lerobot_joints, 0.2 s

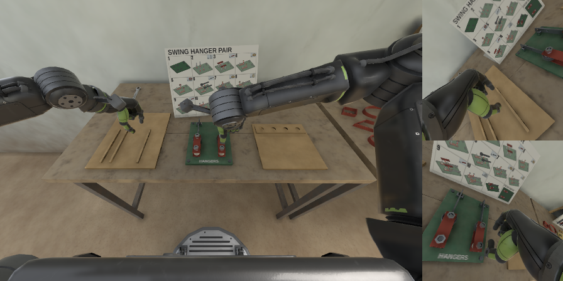R joints 111 21 -105 118 70 -90 115, 433 -49 90, -1 -1 -100, 95 -30 -1, 13, tips 17 27 107, 17 67 108, 7 44 74, -10 40 66, -22 39 60. L joints 125 68 -121 119 79 -56 40, 466 267 113, 0 0 -100, -97 26 0, 22, tips 15 -21 124, 15 -72 125, 7 -44 74, -10 -40 66, -21 -39 59. Torso joints 329. Base. Head 0 50. Camera 99 2 464, 64 0 -77, 0 -100 0
{"right_j1.pos": 110.9, "right_j2.pos": 21.2, "right_j3.pos": -105.2, "right_j4.pos": 118.5, "right_j5.pos": 70.5, "right_j6.pos": -89.6, "right_j7.pos": 114.9, "right_grip.pos": 14, "right_thumb_x.pos": 17.0, "right_thumb_y.pos": 27.1, "right_thumb_z.pos": 106.7, "right_index_x.pos": 17.5, "right_index_y.pos": 67.0, "right_index_z.pos": 107.6, "right_middle_x.pos": 6.6, "right_middle_y.pos": 43.7, "right_middle_z.pos": 74.1, "right_ring_x.pos": -9.7, "right_ring_y.pos": 40.3, "right_ring_z.pos": 65.9, "right_little_x.pos": -21.5, "right_little_y.pos": 39.1, "right_little_z.pos": 59.8, "left_j1.pos": 125.5, "left_j2.pos": 68.4, "left_j3.pos": -121.1, "left_j4.pos": 119.4, "left_j5.pos": 79.1, "left_j6.pos": -55.8, "left_j7.pos": 40.0, "left_grip.pos": 22, "left_thumb_x.pos": 14.7, "left_thumb_y.pos": -21.2, "left_thumb_z.pos": 124.0, "left_index_x.pos": 15.2, "left_index_y.pos": -71.9, "left_index_z.pos": 125.2, "left_middle_x.pos": 6.7, "left_middle_y.pos": -43.6, "left_middle_z.pos": 74.1, "left_ring_x.pos": -9.9, "left_ring_y.pos": -40.3, "left_ring_z.pos": 66.3, "left_little_x.pos": -21.1, "left_little_y.pos": -38.9, "left_little_z.pos": 59.4, "t1.pos": 329.4, "forward.pos": 0.0, "left.pos": 0.0, "turn_left.pos": 0.0, "pan.pos": 0.0, "tilt.pos": 49.9}

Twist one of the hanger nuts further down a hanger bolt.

{"right_j1.pos": 111.4, "right_j2.pos": 24.9, "right_j3.pos": -104.3, "right_j4.pos": 119.7, "right_j5.pos": 68.7, "right_j6.pos": -85.2, "right_j7.pos": 105.3, "right_grip.pos": 14, "right_thumb_x.pos": 16.9, "right_thumb_y.pos": 27.1, "right_thumb_z.pos": 106.7, "right_index_x.pos": 17.5, "right_index_y.pos": 67.0, "right_index_z.pos": 107.6, "right_middle_x.pos": 6.6, "right_middle_y.pos": 43.7, "right_middle_z.pos": 74.2, "right_ring_x.pos": -9.7, "right_ring_y.pos": 40.4, "right_ring_z.pos": 65.8, "right_little_x.pos": -20.9, "right_little_y.pos": 39.1, "right_little_z.pos": 59.1, "left_j1.pos": 125.6, "left_j2.pos": 68.5, "left_j3.pos": -121.1, "left_j4.pos": 119.4, "left_j5.pos": 79.2, "left_j6.pos": -55.9, "left_j7.pos": 39.8, "left_grip.pos": 22, "left_thumb_x.pos": 14.6, "left_thumb_y.pos": -20.9, "left_thumb_z.pos": 124.0, "left_index_x.pos": 15.2, "left_index_y.pos": -71.8, "left_index_z.pos": 125.2, "left_middle_x.pos": 6.6, "left_middle_y.pos": -43.7, "left_middle_z.pos": 73.6, "left_ring_x.pos": -9.9, "left_ring_y.pos": -40.4, "left_ring_z.pos": 66.3, "left_little_x.pos": -20.9, "left_little_y.pos": -38.8, "left_little_z.pos": 59.4, "t1.pos": 328.5, "forward.pos": -0.1, "left.pos": 0.1, "turn_left.pos": 0.0, "pan.pos": -0.1, "tilt.pos": 49.9}
